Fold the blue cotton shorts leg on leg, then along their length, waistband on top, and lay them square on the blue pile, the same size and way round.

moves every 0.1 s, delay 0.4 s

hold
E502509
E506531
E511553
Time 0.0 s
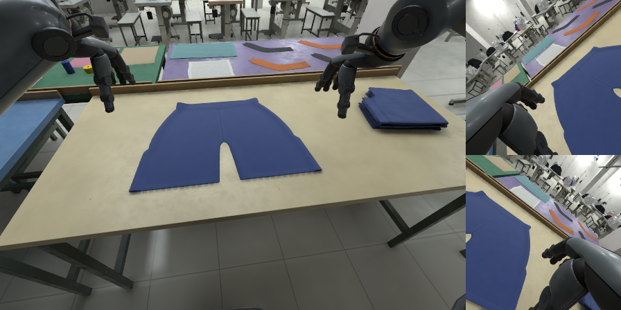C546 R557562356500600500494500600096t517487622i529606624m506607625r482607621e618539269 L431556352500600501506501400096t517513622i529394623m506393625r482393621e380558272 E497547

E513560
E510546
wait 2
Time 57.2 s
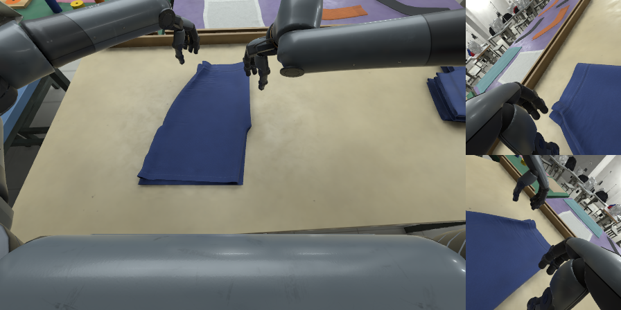C561 R513596364502600496462505592050t517513624i527580625m506580625r484580621e598528297 L459601398498600495456495410050t517486624i527420624m506420624r484419621e402548302 E500562

R494506537 L509505509
R493507538t500498500r500502500e475508517 L509505509t500502500i500498500r500498500
R493509538i500501500m500501500e473507516 L510507509500499500500m500499500
R493510537t500498500i500502500m500502500r500502500 L510508509t500502500i500498500m500498500r500498500
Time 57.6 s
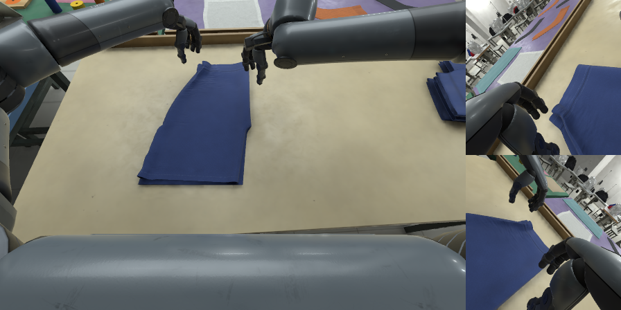C561 R512597372502600495462505592052t517513624i527581625m506582625r484581621e594529300 L461602400498600495456495410052t517488624i527419624m506418624r484419621e404548304 E500562

R493512534 L510509508i500499500
R494514531t500498500i500502500r500502500 L510509508t500502500i500498500m500498500r500498500
R495515526m500501500 L510509507r500499500
R496515521 L510510505
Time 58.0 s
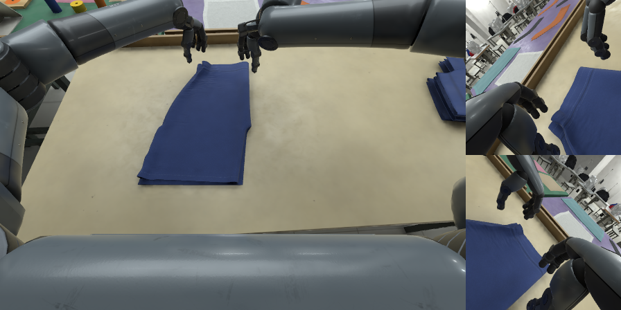C561 R509600388502600495462506592055t517511624i527582625m506583625r484583621e583533308 L465604404498600495457494410056t517489624i527417624m506417624r484417621e410550307 E500562

R496515517 L508510504501499500500
R496514513 L507509503
R497512509500499500500 L505507502
R498509506 L505506501
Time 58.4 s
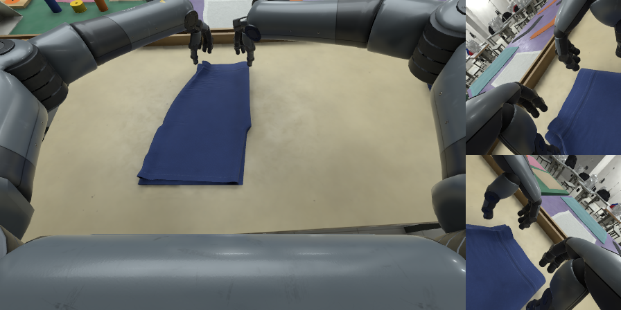C561 R506606402502600495462506592059t517509624i527585625m506584625r484585621e571539313 L470608407498600495457494410059t517491624i527415625m506415624r484415621e416552309 E500562

R499504503 L502504500
hold
hold
hold
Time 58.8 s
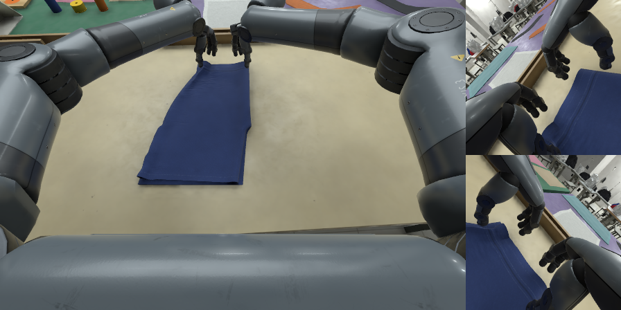C561 R505612408502600495461506592059t517509624i527585625m506585625r484585621e563545315 L473612409498600495458495410060t517491624i527415624m506415624r484415621e420554310 E500562

hold
R500504500 L500503500
R499507500 L500506500
R499510500 L500509500
